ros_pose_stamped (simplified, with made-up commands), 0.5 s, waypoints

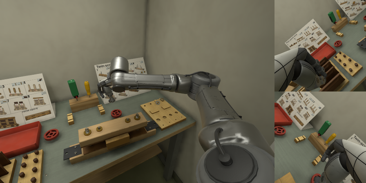R 677 -310 1007, 1 0 -100, 99 12 1, 27, tips 15 20 122, 17 80 123, 7 47 80, -11 43 71. L 573 239 1053, 0 0 -100, -94 34 0, 0, tips 18 -45 134, 26 -55 135, 6 -53 135, -11 -45 65. Base. Head -40 31. Camera 124 -59 1417, 65 -55 -52, -64 -76 0
right_pose: {position: {x: 0.6767, y: -0.3101, z: 1.0069}, orientation: {x: 0.663, y: 0.748, z: 0.001, w: 0.003}}
right_gripper: {position: 0.0272}
right_thumb: {thumb_x: 0.0147, thumb_y: 0.0202, thumb_z: 0.1221}
right_index: {index_x: 0.0167, index_y: 0.0803, index_z: 0.1232}
right_middle: {middle_x: 0.0068, middle_y: 0.0470, middle_z: 0.0803}
right_ring: {ring_x: -0.0108, ring_y: 0.0433, ring_z: 0.0714}
left_pose: {position: {x: 0.5733, y: 0.2388, z: 1.0529}, orientation: {x: 0.574, y: -0.819, z: -0.001, w: 0.000}}
left_gripper: {position: 0.0000}
left_thumb: {thumb_x: 0.0176, thumb_y: -0.0448, thumb_z: 0.1336}
left_index: {index_x: 0.0257, index_y: -0.0552, index_z: 0.1353}
left_middle: {middle_x: 0.0062, middle_y: -0.0531, middle_z: 0.1348}
left_ring: {ring_x: -0.0110, ring_y: -0.0448, ring_z: 0.0653}
base: {forward: 0.0000, left: 0.0000, turn_left: 0.000}
head: {pan: -0.700, tilt: 0.548}

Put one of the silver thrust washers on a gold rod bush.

right_pose: {position: {x: 0.6649, y: -0.4065, z: 0.9934}, orientation: {x: 0.849, y: 0.528, z: -0.001, w: 0.002}}
right_gripper: {position: 0.0269}
right_thumb: {thumb_x: 0.0146, thumb_y: 0.0204, thumb_z: 0.1221}
right_index: {index_x: 0.0168, index_y: 0.0805, index_z: 0.1233}
right_middle: {middle_x: 0.0068, middle_y: 0.0465, middle_z: 0.0800}
right_ring: {ring_x: -0.0113, ring_y: 0.0433, ring_z: 0.0711}
left_pose: {position: {x: 0.5732, y: 0.2397, z: 1.0528}, orientation: {x: 0.574, y: -0.819, z: 0.000, w: 0.001}}
left_thumb: {thumb_x: 0.0180, thumb_y: -0.0477, thumb_z: 0.1326}
left_index: {index_x: 0.0251, index_y: -0.0534, index_z: 0.1344}
left_middle: {middle_x: 0.0061, middle_y: -0.0532, middle_z: 0.1343}
left_ring: {ring_x: -0.0110, ring_y: -0.0451, ring_z: 0.0653}
base: {forward: 0.0000, left: 0.0001, turn_left: 0.001}
head: {pan: -0.701, tilt: 0.548}
